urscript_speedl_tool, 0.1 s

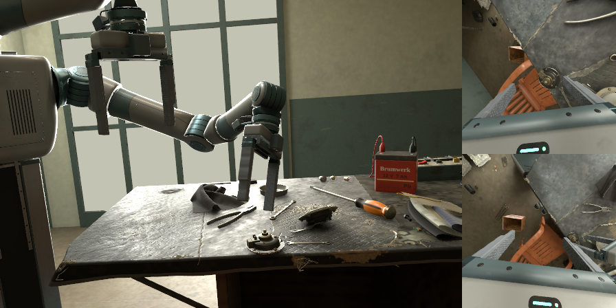R -180 57 707, 0 100 0, 74 0 67, 128. L 42 262 828, -19 89 -41, 45 45 77, 128. Camera 370, -1 18 98, 100 7 0

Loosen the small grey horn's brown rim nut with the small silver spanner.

speedl(in_tool([0.000, 0.000, 0.000, 0.00, 0.00, 0.00]), a=5) # right
rq_move(0) # right
speedl(in_tool([-0.047, -0.015, 0.014, -0.31, 0.03, -0.04]), a=5) # left
rq_move(0) # left
